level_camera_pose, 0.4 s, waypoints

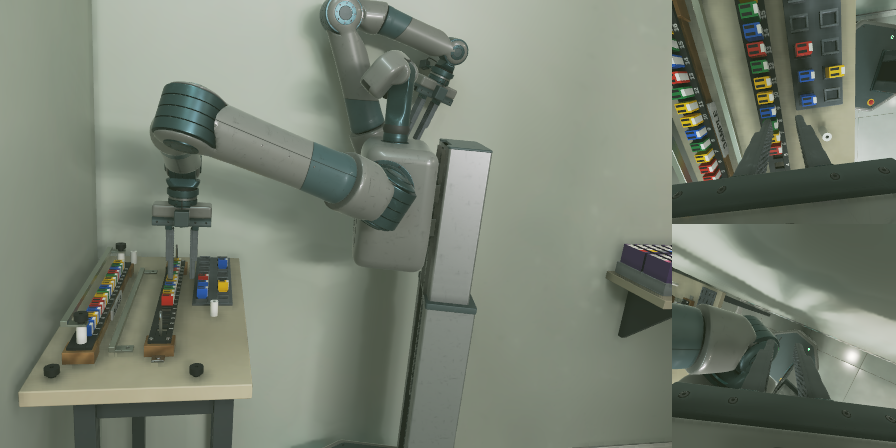R 239 129 1643, -32 94 8, 86 26 43, 30. L -323 461 1210, 0 100 0, 98 0 21, 37. Base. Camera 545, 2 25 97, 100 -9 0
R560532661468594508586526543030 L419615553500600500598500521037 B500500500

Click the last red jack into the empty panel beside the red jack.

L425616578500600500598500521037
